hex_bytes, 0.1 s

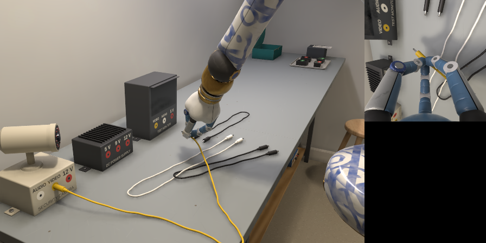R 26 379 895, -28 84 47, 44 54 -72, 0, tips 0 -5 145, 6 3 146, -7 3 146. Base. Camera 455, 0 36 93, 100 -1 0

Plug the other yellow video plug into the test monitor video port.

82B7A484680776371AD38800800800800800800800800800800800800
